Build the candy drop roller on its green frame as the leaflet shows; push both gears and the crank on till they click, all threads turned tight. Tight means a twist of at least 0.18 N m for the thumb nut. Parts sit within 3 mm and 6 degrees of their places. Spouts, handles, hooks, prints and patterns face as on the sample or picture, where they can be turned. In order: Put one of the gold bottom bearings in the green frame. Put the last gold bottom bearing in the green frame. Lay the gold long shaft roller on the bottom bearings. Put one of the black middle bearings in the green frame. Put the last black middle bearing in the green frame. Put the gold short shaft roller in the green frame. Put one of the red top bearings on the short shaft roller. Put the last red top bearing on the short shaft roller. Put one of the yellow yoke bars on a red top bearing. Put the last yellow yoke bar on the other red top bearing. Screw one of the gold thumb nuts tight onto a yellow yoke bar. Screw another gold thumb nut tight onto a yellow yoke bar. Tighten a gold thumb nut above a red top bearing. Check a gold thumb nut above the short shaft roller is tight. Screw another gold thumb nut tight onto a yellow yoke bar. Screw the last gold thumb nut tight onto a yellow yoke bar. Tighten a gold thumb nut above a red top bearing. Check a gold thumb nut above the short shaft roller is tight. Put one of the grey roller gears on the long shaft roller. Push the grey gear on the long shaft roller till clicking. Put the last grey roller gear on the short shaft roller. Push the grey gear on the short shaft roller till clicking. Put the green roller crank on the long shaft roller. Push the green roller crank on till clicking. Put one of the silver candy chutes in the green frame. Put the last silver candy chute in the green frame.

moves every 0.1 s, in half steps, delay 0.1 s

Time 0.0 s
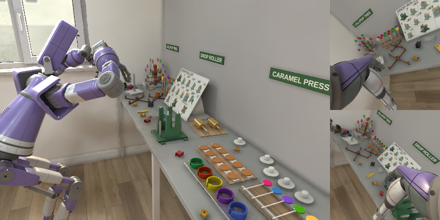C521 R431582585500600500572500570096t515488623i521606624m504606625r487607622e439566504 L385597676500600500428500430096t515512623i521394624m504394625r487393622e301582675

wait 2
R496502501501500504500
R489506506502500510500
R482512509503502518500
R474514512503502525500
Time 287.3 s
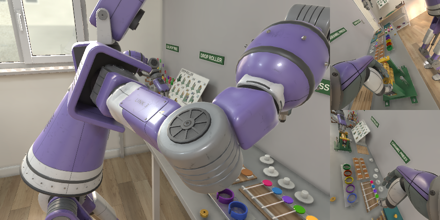C521 R570551382501600500550500587037t515521624i523573625m506573625r490540566e511541320 L494606559501600499440501580020t521471624i524436625m505435625r490457555e417541553

Lt498502500i500497500m500497500
Lt496507500i500494500m500494500r500502504
Lt495507500i500495500m501496500r500503506
Lt496505500r500503507
Lt498501500r500501506
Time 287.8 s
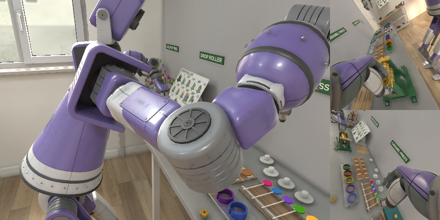C521 R570551382501600500550500587037t515521624i523573625m506573625r490540566e511541320 L494607559501600499440501580032t517477624i524430625m506429625r490459559e417541553

Lr500500504
hold
Lr500500501
Lr500500501
L500488500
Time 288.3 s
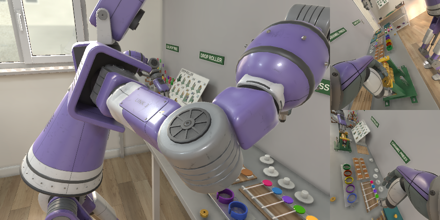C521 R570551382501600500550500587037t515521624i523573625m506573625r490540566e511541320 L494607559501600499440501580033t515478624i524429625m506429625r490460565e417541553

L500470500
L500458500
L500456500
L500468500
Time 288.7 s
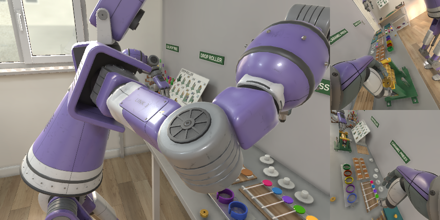C521 R570551382501600500550500587037t515521624i523573625m506573625r490540566e511541320 L494602559501600499440501580033t515478624i524429625m506429625r490460566e416541553

L500484500
hold
hold
hold
R491518504500492500500t500497500i500502500m500502500 L507484495500494500500
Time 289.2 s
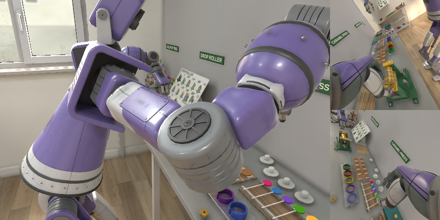C521 R570551382501600500550500587037t515521624i523573625m506573625r490540566e511541320 L494597559501600499440501580033t515478624i524429625m506429625r490460566e415540553

R480538510500482500500 L514466491500486500500
R465566515500470500500 L522440483500478500500
R456584521500460500500 L526422479500472500500
R447602524500452500500 L531404475500466500500
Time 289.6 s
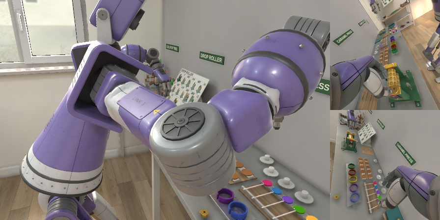C521 R566558384501600500540500592041t514518624i523575625m506575625r490540566e507540318 L496591557501600499434501575033t515478624i524429625m506429625r490460566e414540552

R446606527501450502500 L534400472501462502500
R444610527501448502500 L536396471501462502500
R442610528500448500500 L538396471500462500500
R444608527500448500500 L533406475500464500500
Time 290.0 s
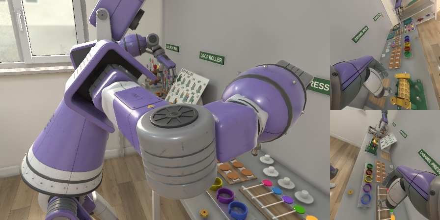C521 R555580389500600500505500600042t514518624i524575625m506575625r490540566e503539316 L503571552500600500417500556033t515478624i524429625m506429625r490460566e415538553

R444608527500448500500 L528418479500468500500
R444608527500448500500 L520440484498478501500
R444608527500448500500 L515460488498486501500
R444608527500448500500 L507482495500492500500
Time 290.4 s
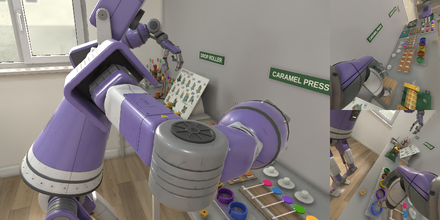C521 R544603395501600500469500595042t514518624i523575625m506575625r490540566e506546318 L509554547500600500407500537033t515478624i524429625m506429625r490460566e420535554

R444610527500450500500e526564529 L504494499
R449604523500456500500e525560533
R460594519500464500500
R476574511500478500500
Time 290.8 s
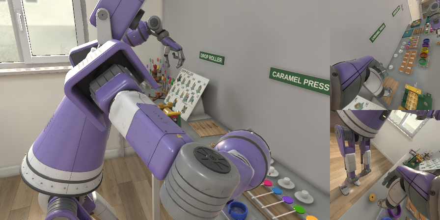C521 R533624400501600500438500579042t514518624i524575625m506575625r490540566e512559324 L510551546500600500406500533033t515478624i524429625m506429625r490460566e421534554

R491550504500490500500
R500524500
R500508500
hold
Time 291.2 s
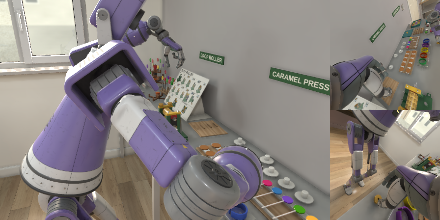C521 R529636402500600500430500572042t514518624i524575625m506575625r490540566e513566327 L510551546500600500406500533033t515478624i524429625m506429625r490460566e421534554

hold
R507508497
R515520494
R513532495 L500500500
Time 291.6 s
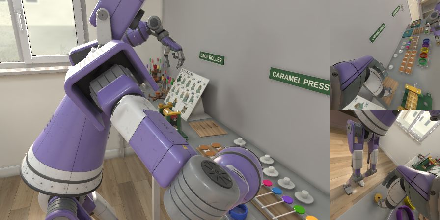C521 R530637401500600500430500572042t514518624i524575625m506575625r490540566e513566327 L510551546500600500406500533033t515478624i524429625m506429625r490460566e421534554

R507538497
R502536499
R500528500
R500514500
